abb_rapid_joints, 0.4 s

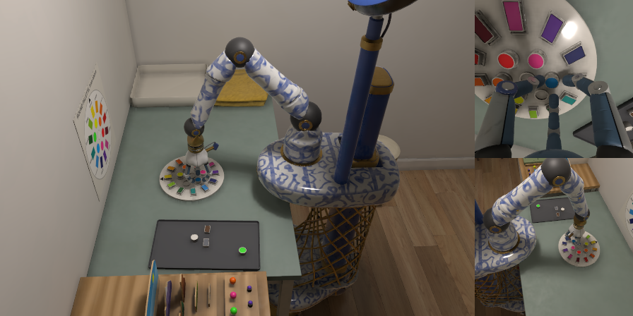R joints 10 38 11 118 -16 25 -82, 462 -2 46, 0 1 -100, -10 100 1, 33, tips 0 -25 146, 21 12 146, -21 12 147. Torso joints 575. Base. Camera 347 1234 1262, -3 -74 -67, -100 4 0
MoveAbsJ [9.8,38.4,11.2,118.1,-15.9,24.7,-82.3], vmax, fine, tool0;
g_MoveTo 33.1;
Set_thumb [0.0,-24.7,146.4];
Set_index [21.2,12.2,146.4];
Set_middle [-21.2,12.3,146.8];
Set_torso [574.8];
Set_base [0.0,0.0,0.0];

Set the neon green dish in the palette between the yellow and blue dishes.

MoveAbsJ [-0.5,32.7,11.6,124.2,-14.5,24.2,-72.2], vmax, fine, tool0;
g_MoveTo 33.0;
Set_thumb [0.0,-24.9,146.4];
Set_index [21.3,12.4,146.3];
Set_middle [-21.1,12.3,146.8];
Set_base [0.0,-0.1,0.0];
